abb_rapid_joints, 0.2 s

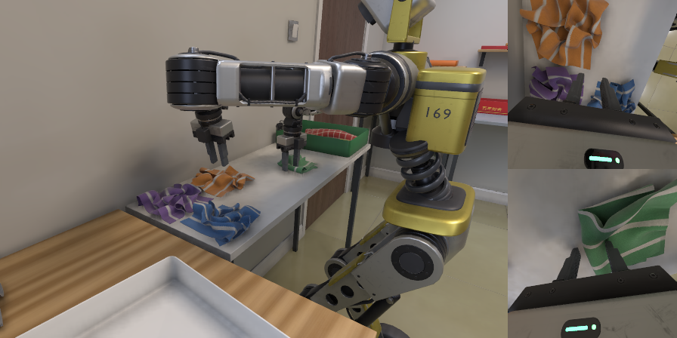R joints 66 40 -86 108 -111 85 80, 396 -139 16, 0 0 -100, -20 -98 0, 47. L joints 95 56 -102 106 -80 71 -40, 433 200 124, 1 -24 -97, -100 -3 0, 31. Torso joints 339. Base. Camera -150 805 413, 57 -75 -35, -79 -61 1
T_ROB_R: MoveAbsJ [66.1,39.8,-85.7,107.6,-110.7,84.9,79.5], vmax, fine, tool0;
T_ROB_R: g_MoveTo 46.8;
T_ROB_L: MoveAbsJ [95.3,55.6,-101.7,106.3,-80.2,71.3,-40.1], vmax, fine, tool0;
T_ROB_L: g_MoveTo 30.8;
Set_torso [338.9];
Set_base [0.0,0.0,0.0];

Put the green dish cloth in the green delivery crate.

T_ROB_R: MoveAbsJ [65.9,39.8,-85.8,107.4,-110.9,84.7,79.4], vmax, fine, tool0;
T_ROB_L: MoveAbsJ [95.3,55.6,-101.7,106.2,-80.2,71.4,-40.1], vmax, fine, tool0;
